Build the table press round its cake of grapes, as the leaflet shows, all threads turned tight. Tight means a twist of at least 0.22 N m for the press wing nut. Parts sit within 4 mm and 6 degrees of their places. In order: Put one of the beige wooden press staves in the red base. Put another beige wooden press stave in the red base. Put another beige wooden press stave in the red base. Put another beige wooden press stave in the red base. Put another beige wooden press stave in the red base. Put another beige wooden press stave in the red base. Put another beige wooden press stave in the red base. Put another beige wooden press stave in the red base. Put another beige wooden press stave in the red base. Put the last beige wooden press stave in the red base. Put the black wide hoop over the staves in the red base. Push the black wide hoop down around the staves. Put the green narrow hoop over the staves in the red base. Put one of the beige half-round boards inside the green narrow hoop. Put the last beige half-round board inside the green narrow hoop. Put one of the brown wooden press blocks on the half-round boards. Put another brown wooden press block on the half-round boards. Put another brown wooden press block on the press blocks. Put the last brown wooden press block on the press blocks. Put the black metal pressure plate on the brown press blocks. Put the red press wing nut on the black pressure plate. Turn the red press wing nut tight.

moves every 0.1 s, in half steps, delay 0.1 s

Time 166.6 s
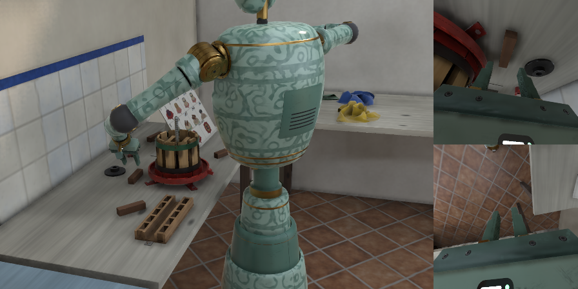C521 R571627780500600500405500530023e637568752 L407688692512589545403500526048e423612604

L501510501
hold
hold
L501514499
L501530499
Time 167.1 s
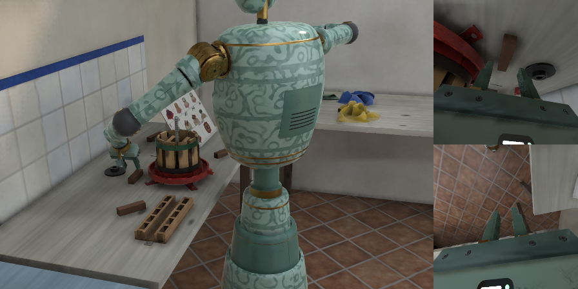C521 R571627780500600500405500530023e637567753 L407691693513587548403500525048e424614604

L501542499
L501548499500498500500
L501540499
L501528499
L501512499
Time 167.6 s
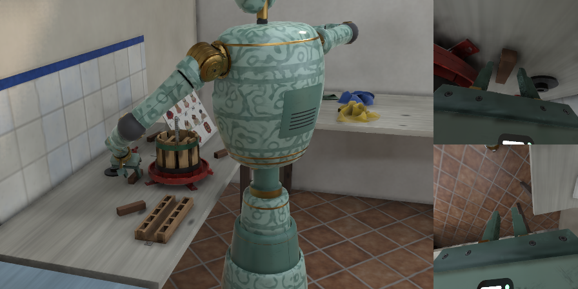C521 R571627780500600500405500530023e637568753 L407702692513587548403500525048e427619608

hold
hold
L500500500501500501460
L500500500501500501460
L500500500500500500460
